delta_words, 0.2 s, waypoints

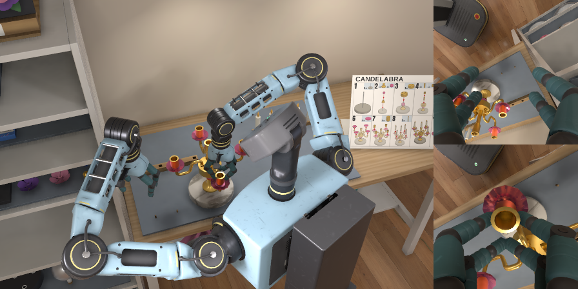R -12 1069 1020, -1 100 2, -98 -2 17, 22, tips 18 -19 130, 19 19 131, -19 5 126, -19 -5 126. L -243 926 838, 3 99 10, -97 0 24, 65, tips 18 40 131, 19 -41 131, -19 -40 131, -19 40 131. Base. Camera 1285, -2 68 73, 100 3 0

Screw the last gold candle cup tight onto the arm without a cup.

R right 16 near 12 cw 59 tipleft 1 close 14t500526488i500461476m500477485r500523485 L right 0 cw 1 open 1t500500500i500499500m500500500r500500500 B500501500
